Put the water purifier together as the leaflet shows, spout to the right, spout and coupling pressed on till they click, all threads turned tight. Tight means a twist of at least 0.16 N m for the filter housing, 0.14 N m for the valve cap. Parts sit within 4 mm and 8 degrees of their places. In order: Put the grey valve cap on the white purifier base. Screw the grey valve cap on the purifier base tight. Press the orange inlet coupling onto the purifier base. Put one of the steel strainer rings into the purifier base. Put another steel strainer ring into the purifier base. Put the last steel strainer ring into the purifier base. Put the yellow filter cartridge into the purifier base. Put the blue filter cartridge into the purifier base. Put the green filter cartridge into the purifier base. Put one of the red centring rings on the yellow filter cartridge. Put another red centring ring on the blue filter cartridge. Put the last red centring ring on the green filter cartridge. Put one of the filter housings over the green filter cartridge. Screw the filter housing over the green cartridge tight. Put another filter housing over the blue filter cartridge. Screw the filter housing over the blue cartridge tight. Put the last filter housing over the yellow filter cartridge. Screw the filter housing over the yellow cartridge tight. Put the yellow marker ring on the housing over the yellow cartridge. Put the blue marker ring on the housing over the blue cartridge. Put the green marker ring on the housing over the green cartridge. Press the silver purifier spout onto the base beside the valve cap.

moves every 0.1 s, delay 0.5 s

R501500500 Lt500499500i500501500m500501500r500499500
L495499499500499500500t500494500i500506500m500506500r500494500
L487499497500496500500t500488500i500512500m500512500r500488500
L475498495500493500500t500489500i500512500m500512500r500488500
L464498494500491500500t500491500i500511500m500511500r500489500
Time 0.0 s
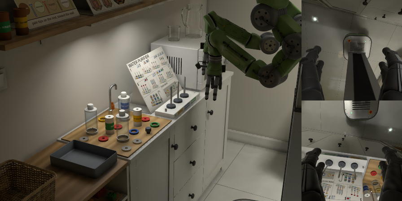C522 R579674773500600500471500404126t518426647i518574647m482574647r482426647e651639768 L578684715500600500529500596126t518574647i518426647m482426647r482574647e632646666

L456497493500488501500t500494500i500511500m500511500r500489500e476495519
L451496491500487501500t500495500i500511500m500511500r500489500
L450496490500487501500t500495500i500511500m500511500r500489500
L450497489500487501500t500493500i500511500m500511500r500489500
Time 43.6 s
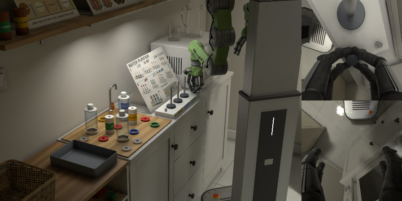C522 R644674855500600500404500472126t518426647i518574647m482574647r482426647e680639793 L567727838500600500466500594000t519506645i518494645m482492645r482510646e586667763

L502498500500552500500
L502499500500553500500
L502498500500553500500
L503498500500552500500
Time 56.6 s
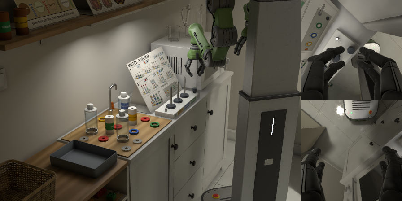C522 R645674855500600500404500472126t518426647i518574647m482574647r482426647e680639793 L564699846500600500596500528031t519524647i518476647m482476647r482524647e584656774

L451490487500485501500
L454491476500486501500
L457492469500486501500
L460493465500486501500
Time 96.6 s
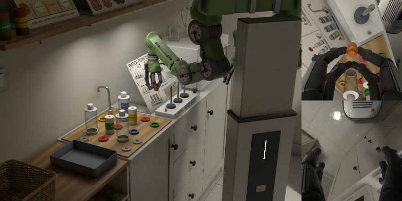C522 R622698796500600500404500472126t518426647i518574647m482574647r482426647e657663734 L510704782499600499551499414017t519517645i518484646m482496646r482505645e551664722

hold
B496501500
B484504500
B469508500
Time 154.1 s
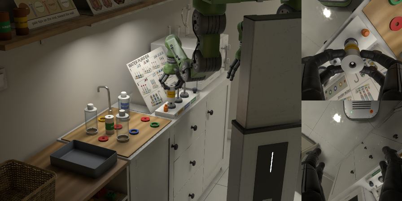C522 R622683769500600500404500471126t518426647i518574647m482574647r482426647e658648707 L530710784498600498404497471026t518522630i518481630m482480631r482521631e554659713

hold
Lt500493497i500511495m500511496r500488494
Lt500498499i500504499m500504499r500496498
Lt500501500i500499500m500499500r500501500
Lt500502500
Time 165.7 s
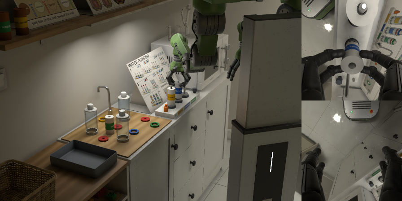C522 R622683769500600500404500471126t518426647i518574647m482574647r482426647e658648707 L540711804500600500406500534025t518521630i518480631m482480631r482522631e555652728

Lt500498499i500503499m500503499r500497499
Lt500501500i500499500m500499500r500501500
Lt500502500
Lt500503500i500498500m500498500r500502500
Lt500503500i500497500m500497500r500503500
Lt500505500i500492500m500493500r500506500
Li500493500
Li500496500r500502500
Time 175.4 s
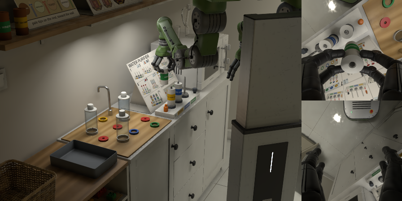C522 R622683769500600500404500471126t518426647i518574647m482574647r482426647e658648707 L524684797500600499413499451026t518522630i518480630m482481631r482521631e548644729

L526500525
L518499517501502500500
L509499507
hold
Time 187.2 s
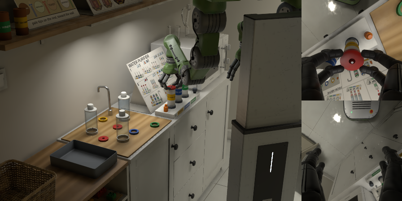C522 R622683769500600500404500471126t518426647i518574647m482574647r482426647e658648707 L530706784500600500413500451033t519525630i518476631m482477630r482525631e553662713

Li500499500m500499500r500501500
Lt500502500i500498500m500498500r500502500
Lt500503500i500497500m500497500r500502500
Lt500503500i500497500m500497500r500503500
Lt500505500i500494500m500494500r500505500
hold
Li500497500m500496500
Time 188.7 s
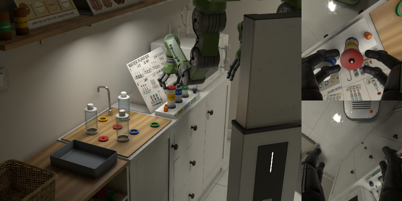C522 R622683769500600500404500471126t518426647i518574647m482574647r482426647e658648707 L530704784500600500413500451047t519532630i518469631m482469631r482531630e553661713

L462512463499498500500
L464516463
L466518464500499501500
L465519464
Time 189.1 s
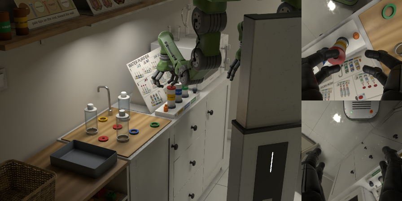C522 R622683769500600500404500471126t518426647i518574647m482574647r482426647e658648707 L518700775500600501414501448047t519532630i518469631m482469631r482531630e549661708

L464519465
L463518467
L461519468499501501500
L460519471
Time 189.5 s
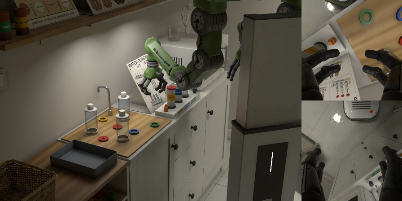C522 R622683769500600500404500471126t518426647i518574647m482574647r482426647e658648707 L502707759501600500415501447047t519532630i518469631m482469631r482531630e547664699

L458519473500502501500
L458518475500503501500
L460517478
L466514483500501501500
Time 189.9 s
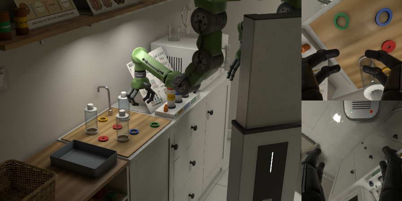C522 R622683769500600500404500471126t518426647i518574647m482574647r482426647e658648707 L484717742501600500415501447047t519532630i518469631m482469631r482531630e543666695

L475510489500501501500
L486505494
L495500497
L500498499
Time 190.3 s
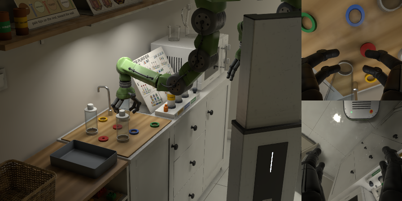C522 R622683769500600500404500471126t518426647i518574647m482574647r482426647e658648707 L468724733501600500414501450047t519532630i518469631m482469631r482531630e534665695

L501498500
hold
L501503500
L501509500
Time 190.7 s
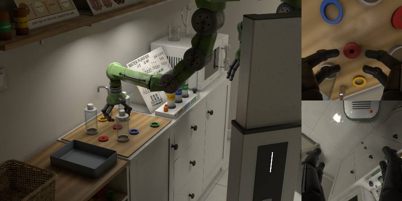C522 R622683769500600500404500471126t518426647i518574647m482574647r482426647e658648707 L461727730501600500413501450047t519532630i518469631m482469631r482531630e529663695

L501516500
L502522500
L502523499t500495500i500505500m500505500r500495500
L502518499
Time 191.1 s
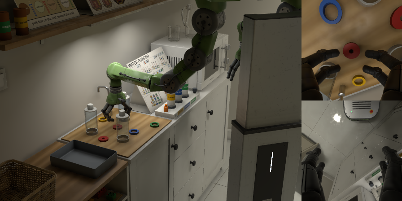C522 R622683769500600500404500471126t518426647i518574647m482574647r482426647e658648707 L461728730501600500413500450047t519532630i518469631m482469631r482531630e529663695

L501510499501500501500t500495500i500505500m500505500r500495500
L501503500t500496500i500505500m500505500r500495500
L501500500500500501500t500497500i500505500m500505500r500495500
Lt500500501i500505500m500505500r500495500
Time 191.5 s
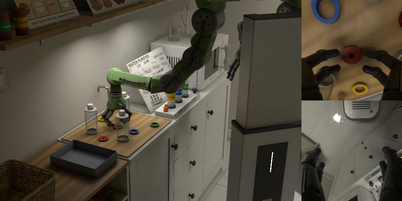C522 R622683769500600500404500471126t518426647i518574647m482574647r482426647e658648707 L461737730501600500413501450043t519529630i518471631m482471631r482529630e529664695

Lt500501500i500502499m500502499r500499500
Lt500497498i500507497m500506497r500494497
L501496499t500493497i500511495m500510495r500489495
L501488499t500495497i500509496m500508496r500491496
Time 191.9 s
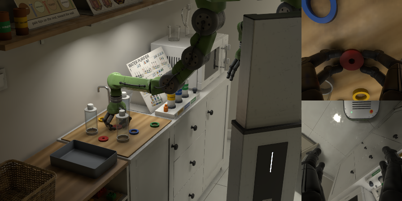C522 R622683769500600500404500471126t518426647i518574647m482574647r482426647e658648707 L461739730500600500413500451034t519526631i518475631m482476631r482524631e529664695

L501483499t500495498m500508497
L501483499
L501487499
hold
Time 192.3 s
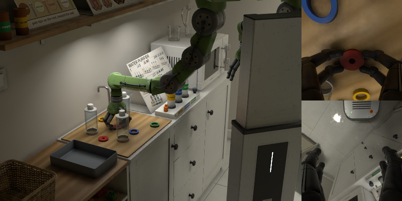C522 R622683769500600500404500471126t518426647i518574647m482574647r482426647e658648707 L461738730500600500413500451034t519526630i518476631m482477630r482524630e529664695

hold
L501499500
hold
L506496501
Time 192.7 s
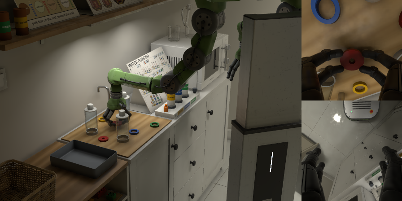C522 R622683769500600500404500471126t518426647i518574647m482574647r482426647e658648707 L461732730500600500413500451034t519526630i518476631m482477630r482524630e530664695

L515492504
L526486509500501500500
L536480514r500490496
L542476518t500494497i500511495m500510496r500489495
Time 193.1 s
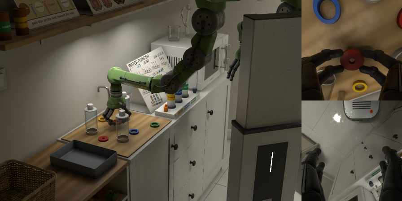C522 R622683769500600500404500471126t518426647i518574647m482574647r482426647e658648707 L461732730500600500413500451034t519526630i518476631m482477630r482524630e530664695

L545475521t500493497i500512495m500511496r500488495
L545475525m500511495r500487494
L543474529
L539474532500501499500
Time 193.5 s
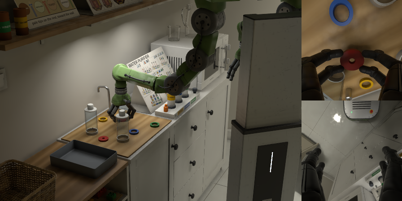C522 R622683769500600500404500471126t518426647i518574647m482574647r482426647e658648707 L473726735499600500413499451034t519526630i518476631m482477630r482524630e537666694

L537475535500502499500
L535476538500503499500
L533478541500504499500
L533480542500505499500
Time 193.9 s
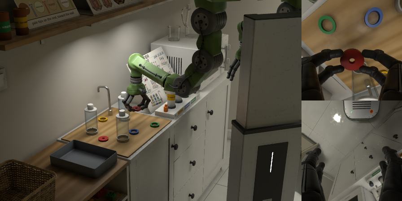C522 R622683769500600500404500471126t518426647i518574647m482574647r482426647e658648707 L491715747499600500413499451034t519526630i518476631m482477630r482524630e546667694

L534482542501505499500
L535485542501505499500
L536489542500505499500
L538493541500504499500
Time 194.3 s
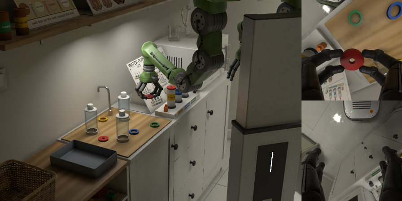C522 R622683769500600500404500471126t518426647i518574647m482574647r482426647e658648707 L503706761499600499411499455034t519526630i518476631m482477630r482524630e547664701

L538495540501504500500
L538497538501504500500
L538499537501503499500
L532501531502502499500
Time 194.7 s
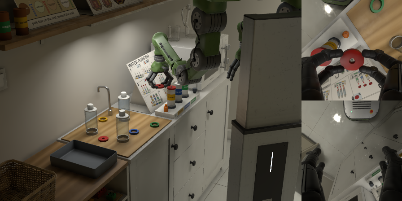C522 R622683769500600500404500471126t518426647i518574647m482574647r482426647e658648707 L520700783500600499407499462034t519526630i518476631m482477630r482524630e548659713

L523501522502502500500
L514500511
L505499503
hold
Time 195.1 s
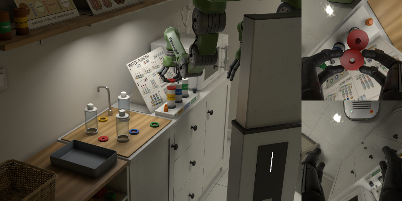C522 R622683769500600500404500471126t518426647i518574647m482574647r482426647e658648707 L534699798500600498406499466034t519526630i518476631m482477630r482524630e552655726

hold
L500500499
L500502500
L499507500
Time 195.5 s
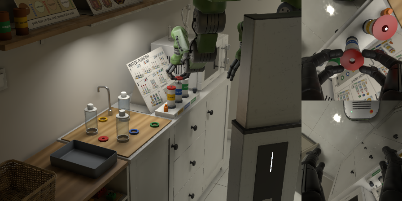C522 R622683769500600500404500471126t518426647i518574647m482574647r482426647e658648707 L541700805500600500405500468034t519526630i518476631m482477630r482524630e555653730

L499510499
L500509498
L500508498
L500508499
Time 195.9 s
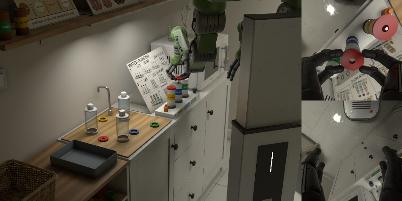C522 R622683769500600500404500471126t518426647i518574647m482574647r482426647e658648707 L541700805500600500405500468034t519526630i518476631m482477630r482524630e554653730

L500506499
hold
hold
hold
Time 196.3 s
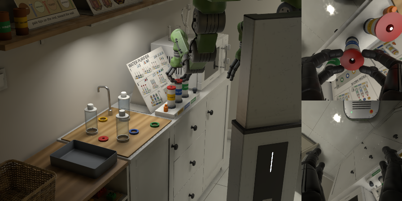C522 R622683769500600500404500471126t518426647i518574647m482574647r482426647e658648707 L540705805500600500405500468034t519526630i518476631m482477630r482524630e554654729

hold
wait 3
Lt500496498i500507497m500505498r500493497
Lt500500499i500501500m500501500r500499500
Lt500501500i500499500m500499500r500501500
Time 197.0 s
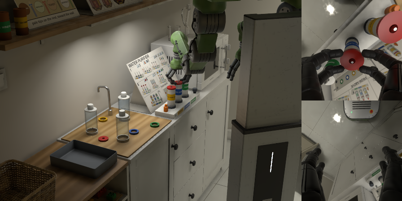C522 R622683769500600500404500471126t518426647i518574647m482574647r482426647e658648707 L540706805500600500405500468034t519526630i518476631m482477630r482524630e554654729

Lt500502500i500498500m500498500r500502500
Lt500503500i500497500m500497500r500503500
Lt500503500i500497500m500497500r500503500
Lt500505500i500494500m500494500r500506500
Lt500503501
Lm500496500
Lt499500500
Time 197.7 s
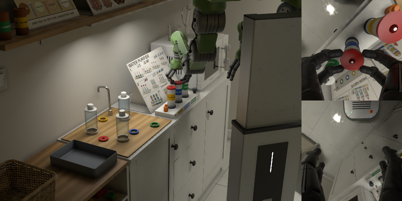C522 R622683769500600500404500471126t518426647i518574647m482574647r482426647e658648707 L540706805500600500405500468038t519528630i518474631m482475630r482526630e554654729

L499495498
L498487496
L491483489500499500500
L481484479500497500500
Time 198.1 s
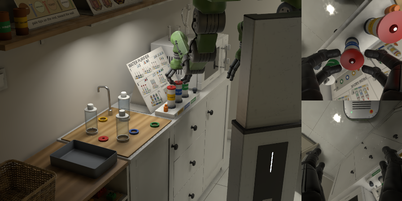C522 R622683769500600500404500471126t518426647i518574647m482574647r482426647e658648707 L540706805500600500405500468047t519532631i518469631m482469631r482531630e554654729

L472488470500495500500
L466493462499494500500
L462499459499494500500
L461503458499494500500
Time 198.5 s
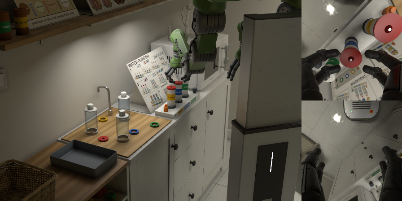C522 R622683769500600500404500471126t518426647i518574647m482574647r482426647e658648707 L539702803500600500405500468048t518532630i518468631m482469631r482532630e554654728

L462507458499494500500
L462509459499494500500
L462511459499494500500
L462511459499494500500
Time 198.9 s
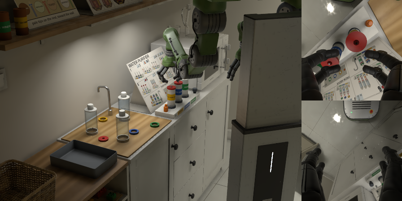C522 R622683769500600500404500471126t518426647i518574647m482574647r482426647e658648707 L525699788500600501408500460048t518532630i518468631m482469631r482532630e550658717

L463511459499494501500
L463511459499494501500
L463510459499495501500
L463510459500494500500
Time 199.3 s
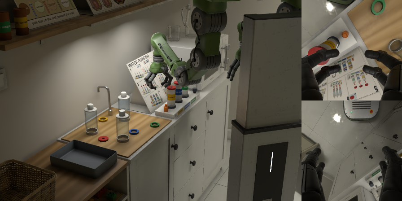C522 R622683769500600500404500471126t518426647i518574647m482574647r482426647e658648707 L509703770501600501412501452048t518532630i518468631m482469631r482532630e547662706

L463510459500494501500
L463510459499494501500
L463510459499494501500
L464510460500494501500
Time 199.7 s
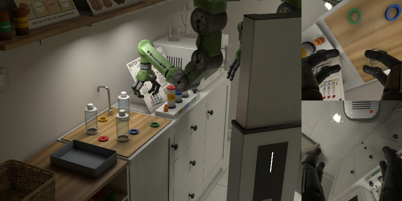C522 R622683769500600500404500471126t518426647i518574647m482574647r482426647e658648707 L491708750501600500417501444048t518532630i518468631m482469631r482532630e544664698

L464511460500494501500
L464512460499494501500
L464513460499494501500
L464514460500494501500
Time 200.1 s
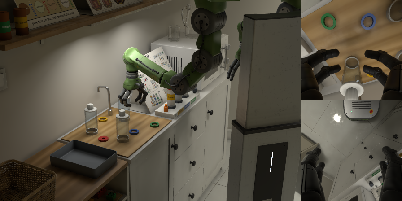C522 R622683769500600500404500471126t518426647i518574647m482574647r482426647e658648707 L477712734501600500422501438048t518532630i518468631m482469631r482532630e540665693

L466515460500494501500
L471516461499495501500
L477515466499496501500
L485512476
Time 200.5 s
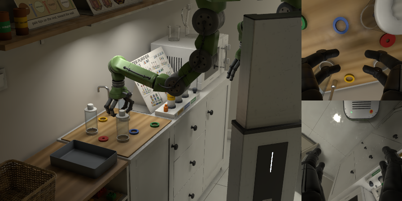C522 R622683769500600500404500471126t518426647i518574647m482574647r482426647e658648707 L461718717501600500428501431048t518532630i518468631m482469631r482532630e532664690

L493507486500499501500
L499502494
hold
L501499500
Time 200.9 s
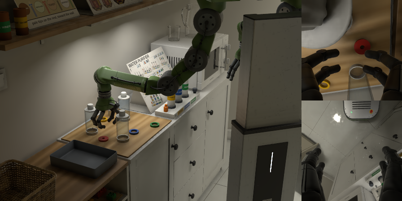C522 R622683769500600500404500471126t518426647i518574647m482574647r482426647e658648707 L448725701501600500433501426048t518532630i518468631m482469631r482532630e524662685

L501499500500500501500
hold
L501499499
hold
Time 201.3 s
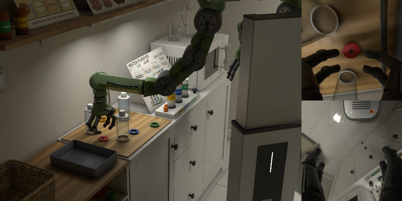C522 R622683769500600500404500471126t518426647i518574647m482574647r482426647e658648707 L447727697501600500434501425048t518532630i518468631m482469631r482532630e522662684

hold
hold
L502499500
hold
hold
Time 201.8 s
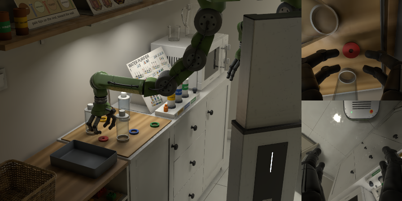C522 R622683769500600500404500471126t518426647i518574647m482574647r482426647e658648707 L446727697500600500434500425048t518532630i518468631m482469631r482532630e523662684

hold
L501505499
L501513499
L502520499
L502523500t500498500i500502500m500503500r500497500
L502520500t500496500i500505500m500505500r500495500
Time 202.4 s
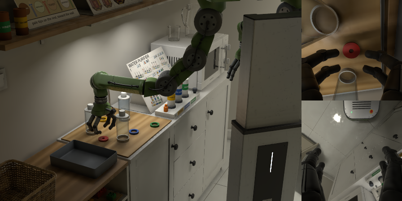C522 R622683769500600500404500471126t518426647i518574647m482574647r482426647e658648707 L447727697500600500434500425048t518532630i518468631m482469631r482532630e523662684

L501514500m500505500
L501507499t500494500i500505500m500505500r500495500
Li500505500m500505500r500495500
Li500505500m500505500r500495500
